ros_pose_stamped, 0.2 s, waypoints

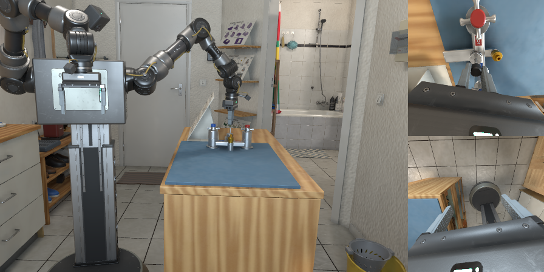R 452 62 1144, 0 0 -100, 0 -100 0, 110. L -89 707 1009, 0 0 -100, 87 -50 0, 23. Base. Camera 1538 242 1292, -96 19 -21, 19 98 3
right_pose: {position: {x: 0.4522, y: 0.0618, z: 1.1436}, orientation: {x: 1.000, y: 0.000, z: 0.000, w: 0.000}}
right_gripper: {position: 0.1100}
left_pose: {position: {x: -0.0886, y: 0.7075, z: 1.0085}, orientation: {x: 0.865, y: 0.502, z: -0.002, w: 0.000}}
left_gripper: {position: 0.0227}
base: {forward: 0.0000, left: 0.0000, turn_left: 0.000}

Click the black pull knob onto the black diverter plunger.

right_pose: {position: {x: 0.4523, y: 0.0614, z: 1.1436}, orientation: {x: 1.000, y: 0.000, z: 0.000, w: 0.000}}
left_pose: {position: {x: -0.0889, y: 0.7068, z: 1.0068}, orientation: {x: 0.865, y: 0.502, z: -0.002, w: 0.000}}
left_gripper: {position: 0.0000}
